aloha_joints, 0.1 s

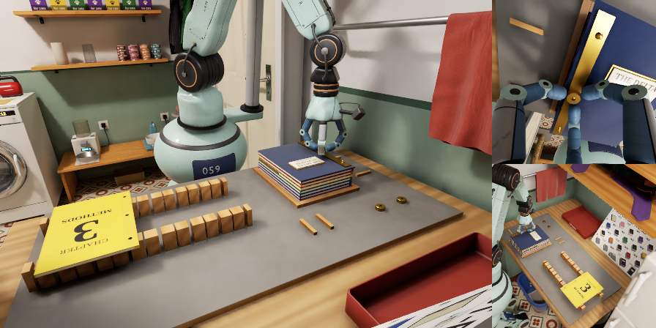R joints -34 17 124 -9 32 142, 307 221 79, 0 0 -100, -19 -98 0, 24, tips 0 -20 133, 17 10 132, -18 10 133. Torso joints 257. Base. Camera 884 -243 363, -84 36 -40, 41 91 -4
[-0.595, 0.299, 2.164, -0.160, 0.553, 2.482, 0.17, 0.000, -0.020, 0.133, 0.017, 0.010, 0.132, -0.018, 0.010, 0.133, 0.257, 0.000, 0.000, 0.000]

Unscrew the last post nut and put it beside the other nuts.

[-0.595, 0.301, 2.165, -0.163, 0.550, 2.878, 0.13, 0.000, -0.015, 0.133, 0.013, 0.008, 0.132, -0.014, 0.007, 0.132, 0.257, 0.000, 0.000, 0.000]
